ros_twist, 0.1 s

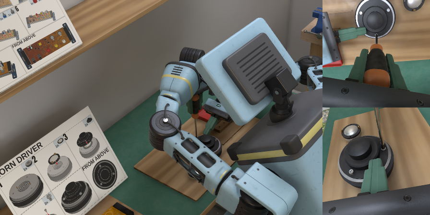R 489 -89 68, 0 85 -53, 100 1 1, 0. L 507 -47 200, 0 0 -100, 30 95 0, 29. Base. Camera -456 1145 1360, 55 -58 -60, -76 -64 -7

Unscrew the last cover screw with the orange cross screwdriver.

right_twist: {linear: {x: 0.000, y: 0.000, z: 0.000}, angular: {x: 0.00, y: 0.00, z: 0.00}}
right_gripper: {position: 0.000}
left_twist: {linear: {x: -0.005, y: 0.004, z: 0.000}, angular: {x: -0.01, y: 0.00, z: 2.26}}
left_gripper: {position: 0.000}
cmd_vel: {linear: {x: 0.000, y: 0.000}, angular: {z: 0.00}}
